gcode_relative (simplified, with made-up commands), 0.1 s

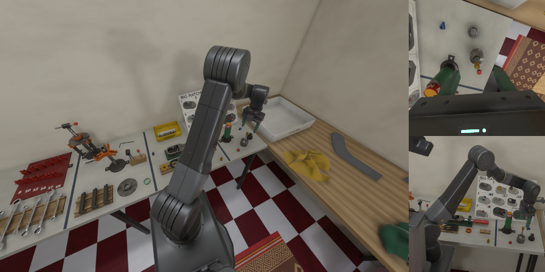R 387 -506 158, 0 0 -100, -91 -42 0, 70. Camera -78 -32 719, 64 -25 -72, -36 -93 0

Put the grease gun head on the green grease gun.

G91 G1 X0.4 Y0.6 Z-22.8
